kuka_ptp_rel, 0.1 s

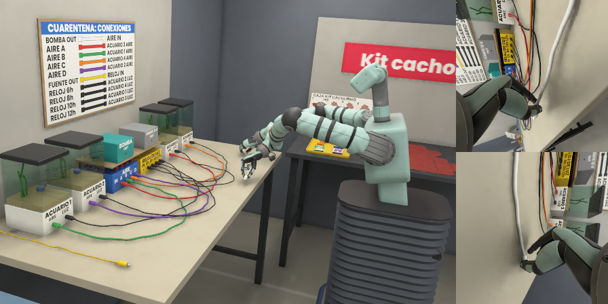R joints 90 56 -89 80 50 -55 42, 722 -264 837, 38 -55 -74, 83 56 0, 9, tips 13 24 104, 13 55 105, 5 37 63. L joints 117 28 -114 85 102 -107 113, 595 130 856, -9 66 -74, -99 -14 -1, 0, tips 13 -31 104, 13 -48 105, 6 -37 54. Torso joints 164. Base. Camera 147 1788 1501, 29 -91 -30, -94 -33 7

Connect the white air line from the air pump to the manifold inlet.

R: PTP_REL {A1 -0.17, A2 -0.09, A3 0.03, A4 -0.01, A5 -0.24, A6 -0.01, A7 0.17}
R: GRIP(3.1)
R: SET_thumb({thumb_x 0.0, thumb_y 2.6, thumb_z -1.0})
R: SET_index({index_x 0.5, index_y -2.6, index_z -1.0})
R: SET_middle({middle_x 0.1, middle_y 0.3, middle_z -1.7})
